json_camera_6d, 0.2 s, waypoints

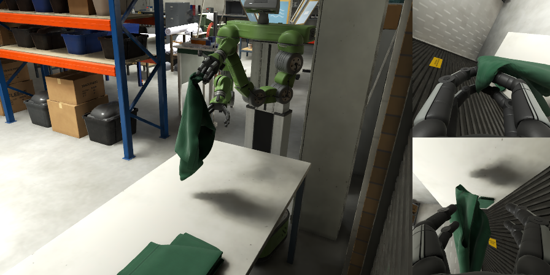R 48 -79 1743, -16 88 -44, 98 8 -20, 89, tips 18 -52 147, 18 53 147, -18 53 147, -18 -53 147. L -21 -255 1422, -48 66 -58, -22 55 81, 1, tips 18 10 144, 18 -7 144, -18 -9 144, -18 7 142. Base. Camera 1702, 1 -91 -41
{"right": {"position": [0.048, -0.079, 1.743], "rotation": [0.140, 0.459, 0.877, 0.977, 0.080, -0.198], "gripper": 0.089, "thumb": [0.018, -0.052, 0.147], "index": [0.018, 0.053, 0.147], "middle": [-0.018, 0.053, 0.147], "ring": [-0.018, -0.053, 0.147]}, "left": {"position": [-0.021, -0.255, 1.422], "rotation": [-0.848, -0.517, 0.117, -0.222, 0.546, 0.808], "gripper": 0.001, "thumb": [0.018, 0.010, 0.144], "index": [0.018, -0.007, 0.144], "middle": [-0.018, -0.009, 0.144], "ring": [-0.018, 0.007, 0.142]}, "base": [0.000, 0.000, 0.000]}

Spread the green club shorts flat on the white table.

{"right": {"position": [0.050, -0.080, 1.736], "rotation": [0.109, 0.504, 0.856, 0.982, 0.078, -0.172], "gripper": 0.080, "thumb": [0.018, -0.046, 0.147], "index": [0.018, 0.041, 0.147], "middle": [-0.018, 0.041, 0.147], "ring": [-0.018, -0.041, 0.147]}, "left": {"position": [-0.029, -0.255, 1.421], "rotation": [-0.847, -0.519, 0.115, -0.226, 0.546, 0.807], "gripper": 0.000, "thumb": [0.018, -0.013, 0.130], "index": [0.018, 0.027, 0.121], "middle": [-0.018, 0.025, 0.122], "ring": [-0.018, -0.025, 0.122]}, "base": [0.000, 0.000, 0.000]}
